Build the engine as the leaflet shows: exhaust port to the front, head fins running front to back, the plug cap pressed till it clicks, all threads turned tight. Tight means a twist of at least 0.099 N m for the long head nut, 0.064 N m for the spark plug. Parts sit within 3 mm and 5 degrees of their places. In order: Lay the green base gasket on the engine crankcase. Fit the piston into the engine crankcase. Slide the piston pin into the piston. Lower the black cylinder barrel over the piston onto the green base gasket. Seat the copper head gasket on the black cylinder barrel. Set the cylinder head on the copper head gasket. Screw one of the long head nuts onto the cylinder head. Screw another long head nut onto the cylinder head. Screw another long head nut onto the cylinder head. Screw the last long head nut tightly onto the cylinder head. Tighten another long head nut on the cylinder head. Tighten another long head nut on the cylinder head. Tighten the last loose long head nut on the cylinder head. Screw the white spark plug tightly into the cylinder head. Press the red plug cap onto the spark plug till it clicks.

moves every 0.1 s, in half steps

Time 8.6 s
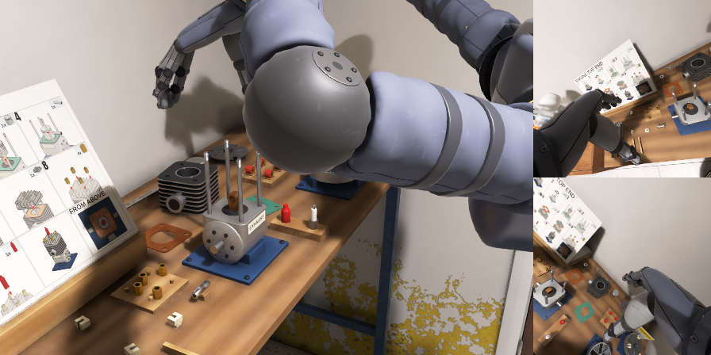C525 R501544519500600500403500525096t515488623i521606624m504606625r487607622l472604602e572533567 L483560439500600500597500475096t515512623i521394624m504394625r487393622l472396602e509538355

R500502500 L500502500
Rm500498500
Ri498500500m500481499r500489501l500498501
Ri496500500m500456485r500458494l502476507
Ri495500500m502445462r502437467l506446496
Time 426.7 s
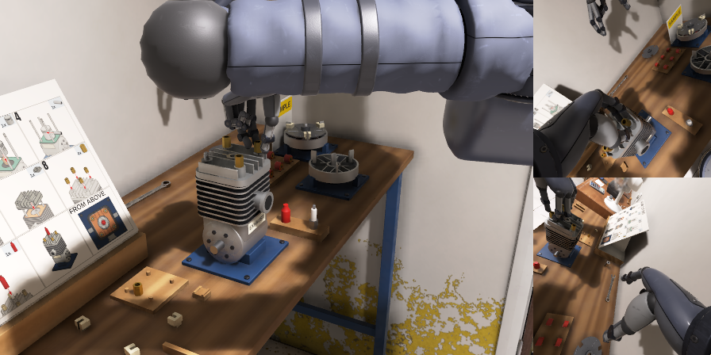C525 R472573560500600500432500427096t515488623i524604625m507606625r490540566l479539559e565521579 L497592482501600500573500431019t515470625i524436625m506436625r490460566l479461559e484533390

L501502502499384502500e506516616
L502504501498384499500e514504618
Re500492500 L502504501496384499500e523462614
Re498490499 L500502500498384499500e527448607
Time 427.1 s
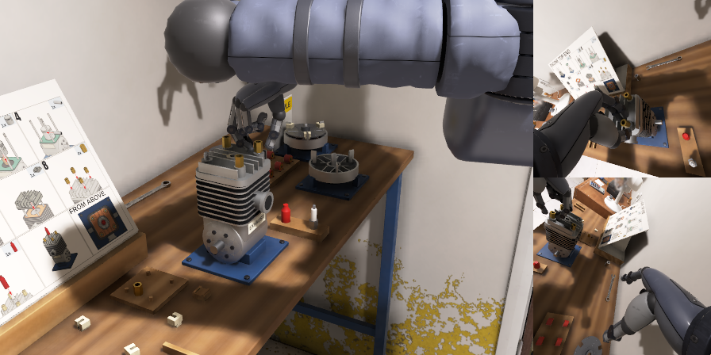C525 R472574560500600500432500427096t515488623i524604625m507606625r490540566l479539559e565521579 L497592482501600501600499510019t515470625i524436625m506436625r490460566l479461559e486533413

L500500500498382501500e527482586
Re501492498 L502502501498404499500e521506560
L500502500498452499500
hold
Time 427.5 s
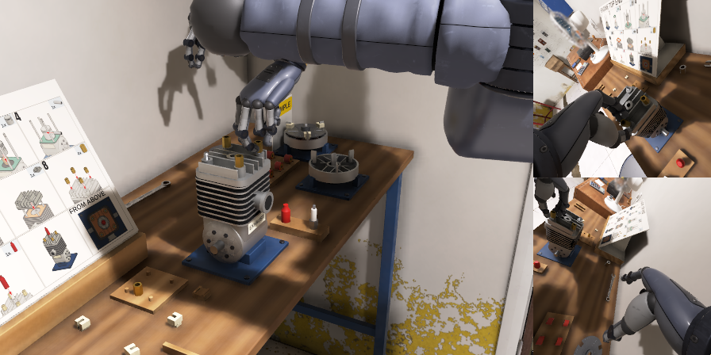C525 R473574560500600500432500427096t515488623i524604625m507606625r490540566l479539559e565519579 L497592483500600500573500568019t515470625i524436625m506436625r490460566l479461559e491532426

hold
L502502499500500500500
L502502501
hold
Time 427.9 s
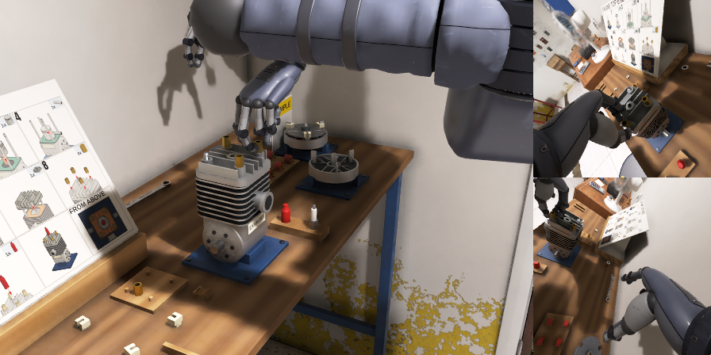C525 R472573560500600500432500427096t515488623i524604625m507606625r490540566l479539559e565519578 L497592482500600500573500568019t515470625i524436625m506436625r490460566l479461559e491532426

hold
Lt500496500i500502500m500503500
Lt500494500i500505500m500505500
Lt500494500m500505500
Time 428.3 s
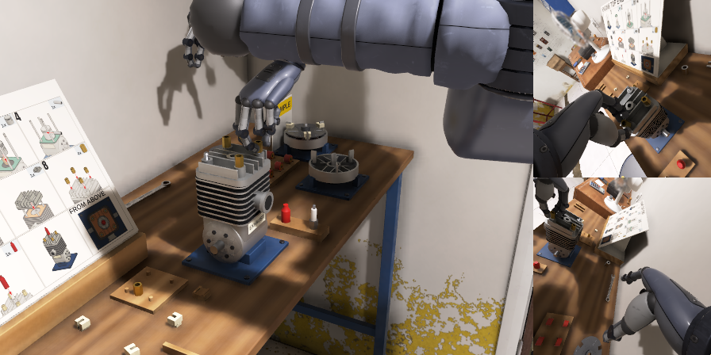C525 R472573560500600500432500427096t515488623i524604625m507606625r490540566l479539559e565519578 L497592482500600500573500568014t515467625i524438625m506439625r490460566l479461559e491532426

Lt500494500i500505500m500505500
Lt500499500i500505500m500505500
Li500501500m500506500
Lt501494498i499502499m500502499
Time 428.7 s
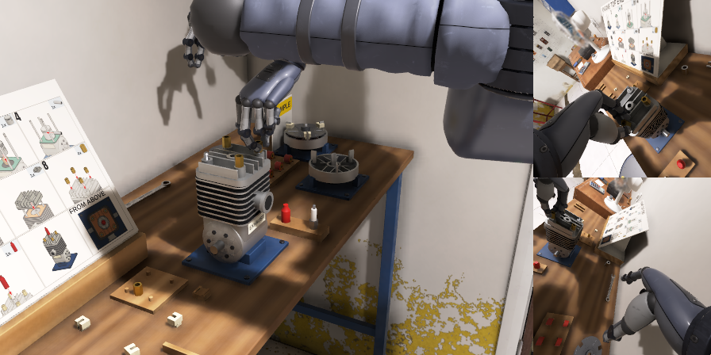C525 R472573560500600500432500427096t515488623i524604625m507606625r490540566l479539559e565519578 L497592482500600500573500568008t514466625i524442626m507444626r490460566l479461559e491532426

Lt501488496i499503498m499503497r500500497l500499498
L500502500500502500500t501487496i499504498l501500497
L500502500500538500500t501489497r500500497l501499497
L499502498500584500500r500500497l501499498e482488452
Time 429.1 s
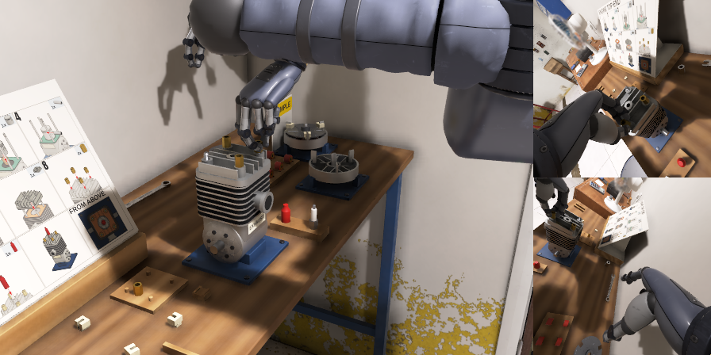C525 R472574560500600500432500427096t515488623i524604625m507606625r490540566l479539559e565519579 L497592483500600500580500560005t515463624i524442625m506444625r490460563l479461557e490531425

L497502495500608500500i499504499m500504499r500500497l501500498
L497502497500614500500t501489496i499505499m500504498r500500497l500500498
L497502497500616500500t501487495m500504498r500500497l500500498e479466399
L497502497502616501500l500500498
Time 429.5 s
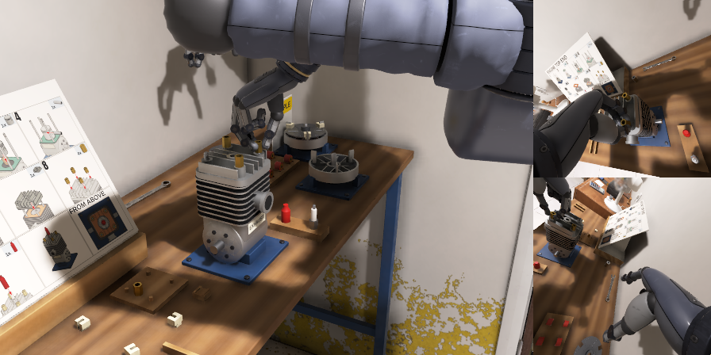C525 R472573560500600500432500427096t515488623i524604625m507606625r490540566l479539559e565519578 L497592482500600499598500481004t515463624i524443625m505445624r490460560l479460554e486527408

L496502499502616501500t500487496r500499497l500499498e493476388
L496502499500614500500i498506498l500499498
L496502499501602498500
L496502501502588499500e507476442
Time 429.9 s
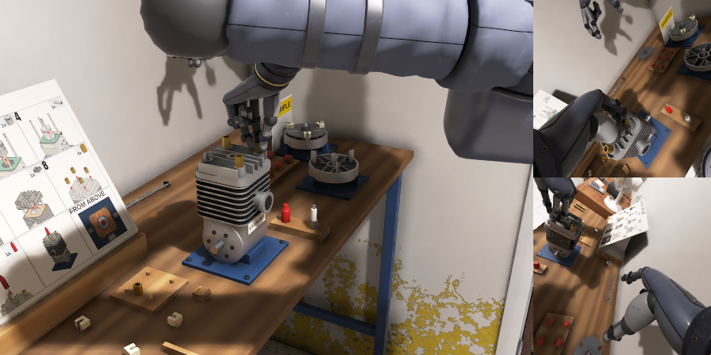C525 R472573560500600500432500427096t515488623i524604625m507606625r490540566l479539559e565519578 L497592482500600499553499415004t516462624i524442625m505444624r490459557l479459552e485524387

L498502501502578499500t499488496r499499499l500499499
L498502501500570500500
L498502501501564498500
L497502503502562499500e498516491
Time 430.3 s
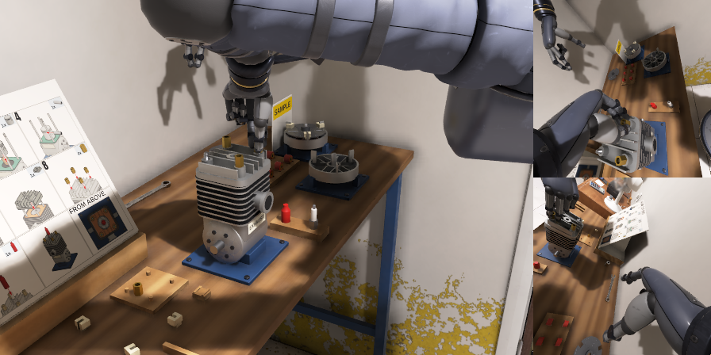C525 R472573560500600500432500427096t515488623i524604625m507606625r490540566l479539559e565519578 L497592482500600499502499400004t515462624i524442625m505444625r490458556l478458551e486519383

L497502503502562501500e494560492
L498502501502570501500e493582502
Re499506502 L498502501500578500500
L499502504500586500500
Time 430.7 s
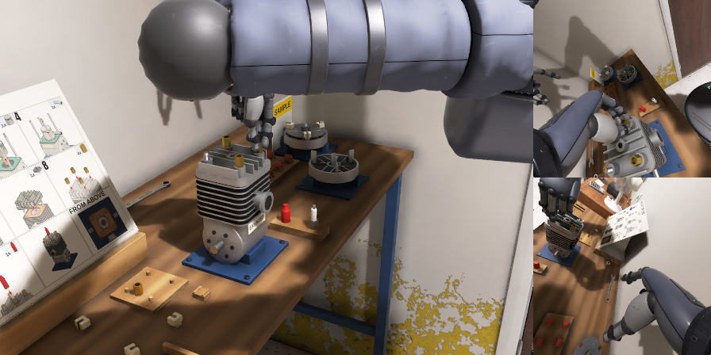C525 R472573560500600500432500427096t515488623i524604625m507606625r490540566l479539559e565520579 L496592482500600500453500412004t515462624i524442626m505444625r490458556l478458551e485533384

L499502504500600500500t498489495r500499500
L499502504500612500500
L501502504500616500500e505510611
L501502502498616501500
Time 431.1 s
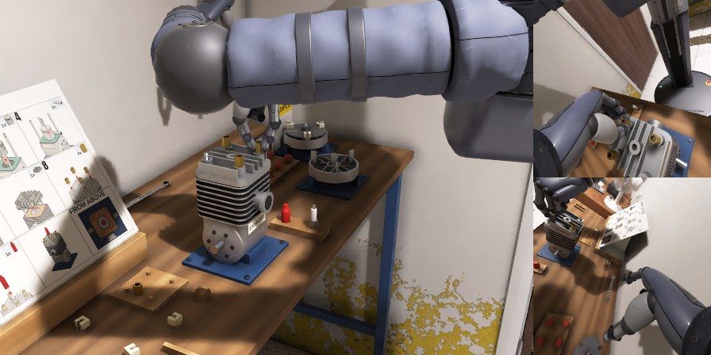C525 R472573560500600500432500427096t515488623i524604625m507606625r490540566l479539559e565520579 L496592482500600501404500471004t515462624i524442625m505444624r490457556l478458551e485540402

L503502503498616501500e521488609
L503502503498616501500
L504502501499618502500e528480590
L504500501498604501500
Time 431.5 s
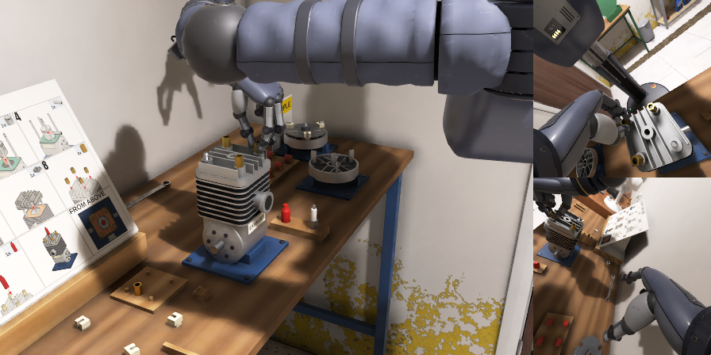C525 R472574560500600500432500427096t515488623i524604625m507606625r490540566l479539559e565521579 L496592483500600502415499553004t514463624i523443625m505444624r490457556l478458551e490538423

L502500501498560501500
hold
hold
hold
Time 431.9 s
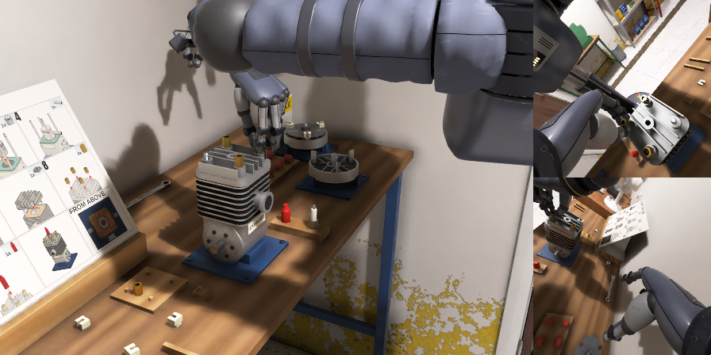C525 R472573560500600500432500427096t515488623i524604625m507606625r490540566l479539559e565521579 L496592483501600501432500573004t514462624i523443625m505444624r490457556l478458551e491537427

L502500499498500501500t498488496m501503499
hold
hold
hold
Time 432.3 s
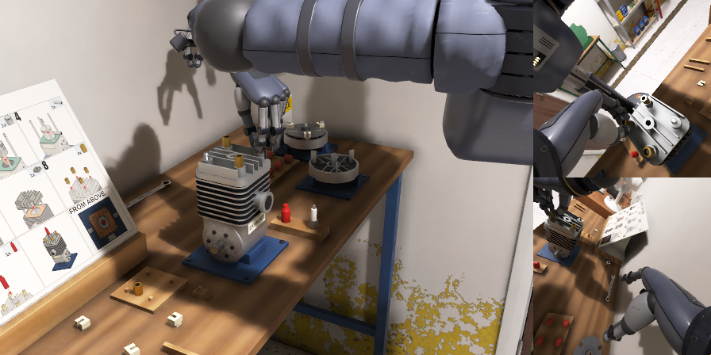C525 R472574560500600500432500427096t515488623i524604625m507606625r490540566l479539559e565521579 L496592483500600500432500573004t514463624i524443625m506444625r490457556l478458551e492537428

hold
hold
hold
hold
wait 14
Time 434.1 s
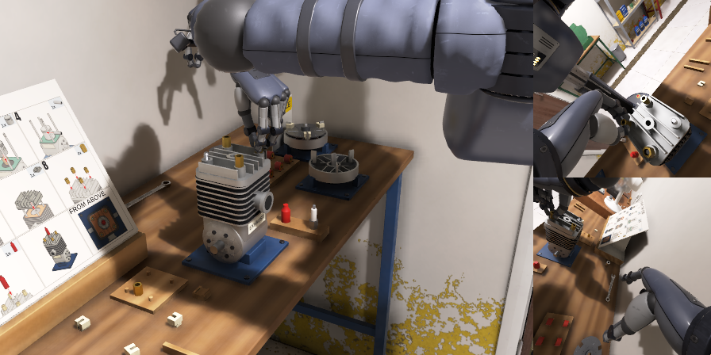C525 R472574560500600500432500427096t515488623i524604625m507606625r490540566l479539559e565521579 L496592483500600500432500573004t514463624i524443625m506444625r490457556l478458551e492537428

hold
Lt499488497i499507497
hold
hold
Lt499489496i498505498
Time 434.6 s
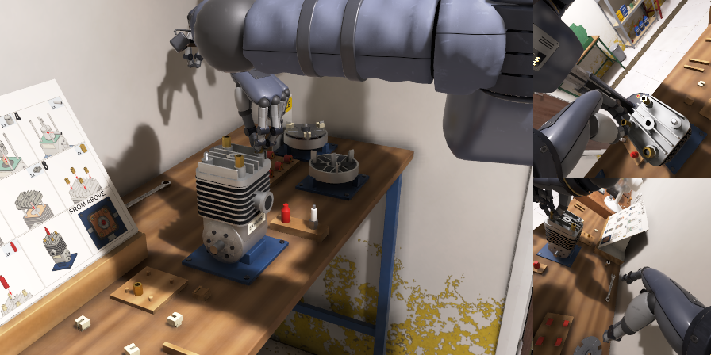C525 R472574560500600500432500427096t515488623i524604625m507606625r490540566l479539559e565521579 L496592483500600500432500573004t514463625i524444625m506444625r490457556l478458551e492537428

Lt500495498i499502499m500502499
Lt500501500i500499500m500500499
Lt500502500i500499500m500498500
Lt500503500i500497500m500497500
L500502500t500503500i500496500m500496500
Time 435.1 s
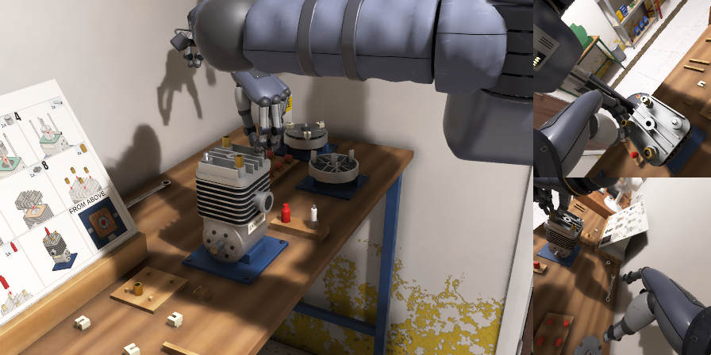C525 R472573560500600500432500427096t515488623i524604625m507606625r490540566l479539559e565521579 L497592483500600500432500573010t514466625i524441625m506441625r490457556l478458551e492537428

Lt500505500i500494500m500494500r500501502l500501502
Lt501504500i500496501r500503504l500501503
Li500499501m500498501r500502506l501502506
Lr500501504l500501504
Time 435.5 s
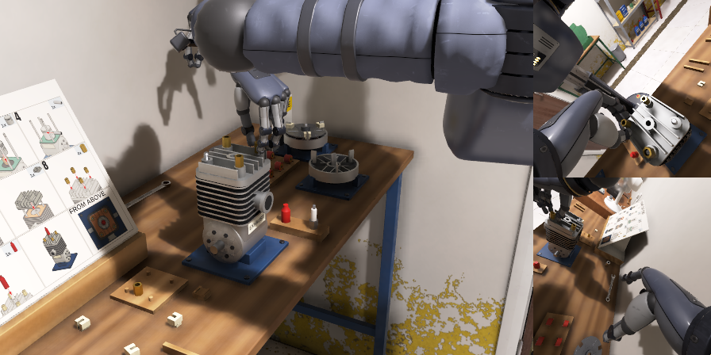C525 R472573560500600500432500427096t515488623i524604625m507606625r490540566l479539559e565521579 L496592483500600500432500573019t514470625i524436626m506436625r490460561l478460555e492537428

Lt501500500l500500503
L500502500500470500500r500500502l500500502
L500502500500424500500e483504456
L497502497502394501500r500500502
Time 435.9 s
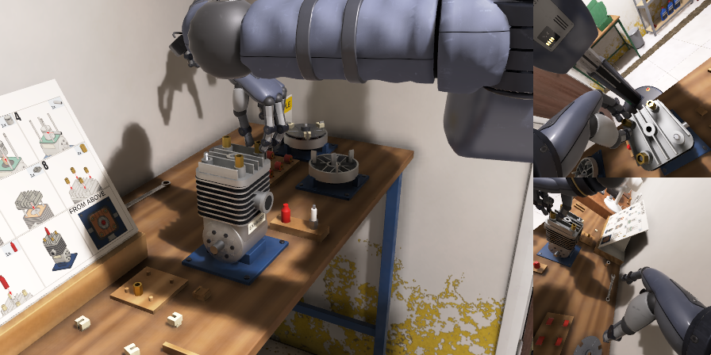C525 R472573560500600500432500427096t515488623i524604625m507606625r490540566l479539559e565520579 L497592483500600500410500544018t515470625i524437626m506437626r490460564l478460558e490538424

L497504495502386501500r500500502l501500501e471508407
L499504496501384498500r500500502
L501500498501384498500e481500392
L501500498502384501500l500501501
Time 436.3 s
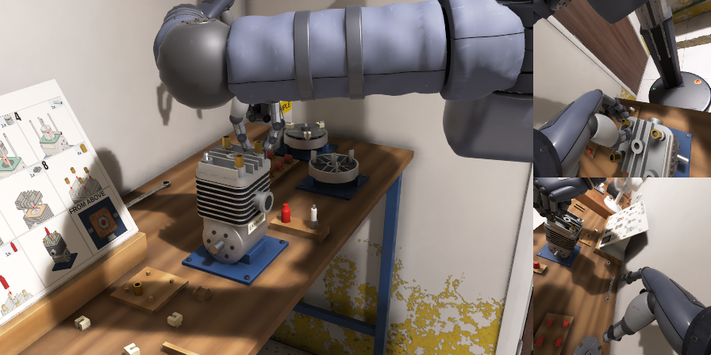C525 R472573560500600500432500427096t515488623i524604625m507606625r490540566l479539559e565520579 L496592482499600499408499461018t515470625i524437626m506437626r490460566l479460559e485540403

L501500498502384501500e495478395
L502502499502394499500e499462413
Re502498499 L502500499502410499500e500442438
L502500499502420501500
